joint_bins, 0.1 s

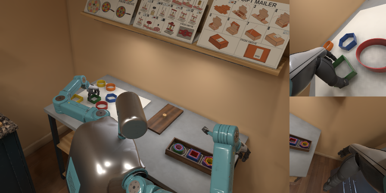R joints 145 63 -67 97 95 -116 35, 436 -363 390, 0 0 -100, 100 0 0, 96, tips 15 -12 123, 21 106 124, 4 106 125. L joints 111 129 -92 81 101 -57 -25, 215 752 38, 0 0 -100, -89 -45 0, 45, tips 15 -7 124, 15 -89 125, 7 -44 68. Torso joints 167. Base. Camera -190 -759 1110, 40 72 -56, 89 -45 6

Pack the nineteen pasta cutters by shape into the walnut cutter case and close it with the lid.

128 128 128 128 128 128 128 255 128 128 128 128 128 128 128 128 128 124 128 135 128 129 123 129 80 128 128 128 128 128 128 128 128 128 128 128 128 128
